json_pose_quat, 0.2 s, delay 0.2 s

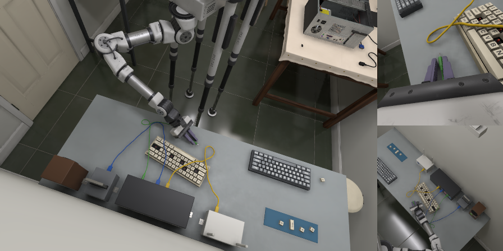R 533 375 15, -9 82 -57, 99 10 -1, 14. Base. Camera 899 544 945, -39 -23 -89, -66 74 10
{"arm": {"position": [0.533, 0.375, 0.015], "rotation": [0.349, -0.595, -0.655, -0.307], "gripper": 0.014}, "base": [0.000, 0.000, 0.000]}

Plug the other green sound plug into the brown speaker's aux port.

{"arm": {"position": [0.535, 0.374, 0.026], "gripper": 0.000}}
